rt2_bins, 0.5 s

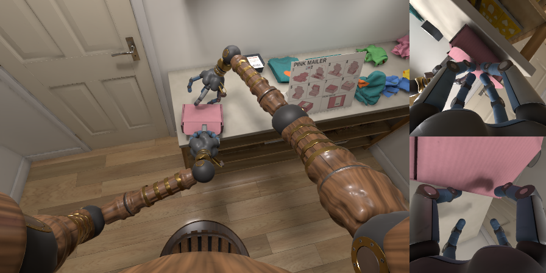R 833 24 920, -6 51 -86, 36 81 46, 104, tips 0 -61 179, 63 0 179, 0 63 179, -63 0 179. L 601 1 911, 88 -1 -48, -48 1 -88, 22, tips 0 22 180, 19 1 179, 0 -20 179, -20 1 179. Base. Head 0 58. Camera 106 0 1679, 53 0 -85, 0 -100 0

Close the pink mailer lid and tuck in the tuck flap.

0 128 128 128 128 128 129 115 128 127 128 128 128 128 128 128 128 128 128 128 148 128 150 128 128 128 231 128 126 128 128 127 128 128 128 128 128 128 128 128 128 128 128 128
